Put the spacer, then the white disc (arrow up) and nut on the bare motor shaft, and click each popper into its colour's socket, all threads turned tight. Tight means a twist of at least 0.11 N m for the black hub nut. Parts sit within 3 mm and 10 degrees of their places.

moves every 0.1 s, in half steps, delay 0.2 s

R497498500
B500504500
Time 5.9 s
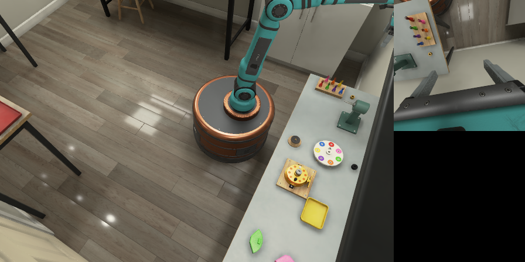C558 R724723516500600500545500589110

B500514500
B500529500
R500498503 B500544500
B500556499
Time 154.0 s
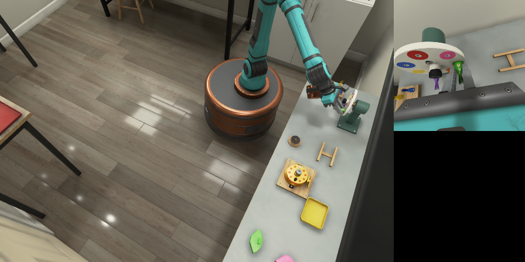C558 R665759434562570464450500413016

hold
hold
hold
R510498497
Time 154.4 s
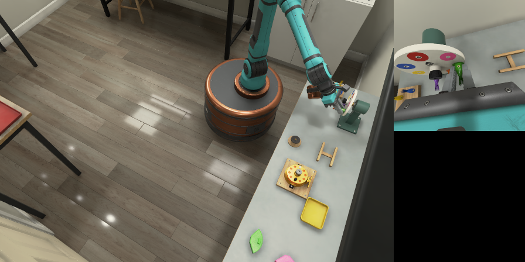C558 R666759434562570464450500413015

R502498504498500496510
R499498504498500496509
hold
hold
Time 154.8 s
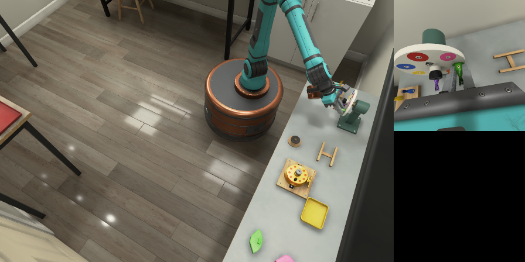C558 R666759434563569464450500413025

hold
hold
hold
hold
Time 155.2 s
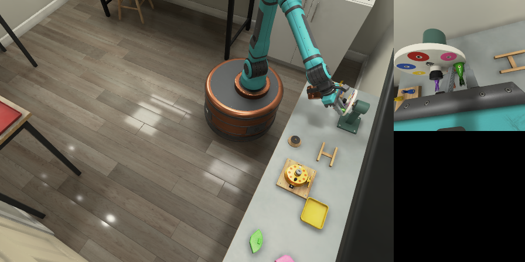C558 R666759434563568464450500413024

hold
R496494505
R489488507
R479478514
R468468521497500500500
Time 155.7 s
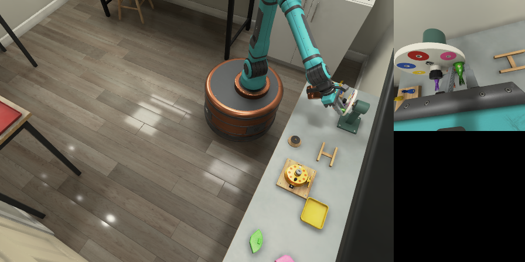C558 R666759434563568464450500413024

R461454533492496507500
R458444543485490516500
R464438561473478530500
R475438577462466544500
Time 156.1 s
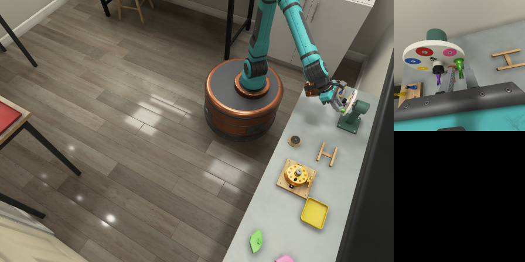C558 R660753438562569463452496412024

R492448596451452558500
R508460609445440569500
R525478617445432576500
R538492620445426579500
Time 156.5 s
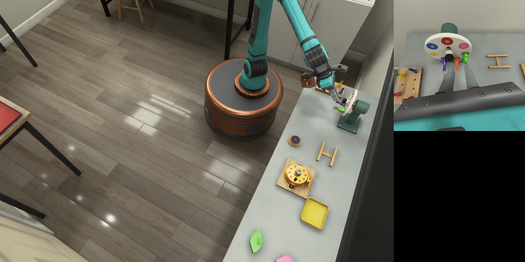C558 R658745451551575459477466409024

R546504619446422580500
R554512615445420579500
R558522610446416577500
R562530605446416577500
